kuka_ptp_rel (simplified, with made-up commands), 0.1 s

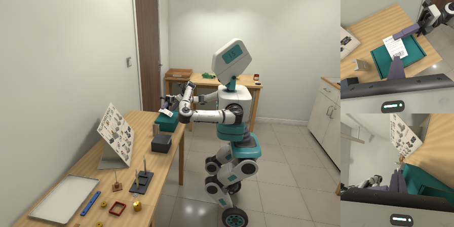R joints 50 37 -41 69 140 -67 0, 578 -92 129, 11 99 0, 14 -2 -99, 0. L joints 92 15 -71 109 66 -94 64, 480 -41 156, 52 -24 -82, -42 -91 0, 0. Torso joints 230. Base. Camera 250 1441 810, 15 -89 -42, -99 -16 -1

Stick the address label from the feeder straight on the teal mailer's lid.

R: PTP_REL {A1 -0.99, A2 0.45, A3 0.33, A4 1.60, A5 0.13, A6 0.41, A7 0.06}
R: GRIP(0.2)
L: PTP_REL {A1 -0.34, A2 -0.68, A3 -0.51, A4 -0.57, A5 -0.68, A6 0.37, A7 0.14}
L: GRIP(0.1)
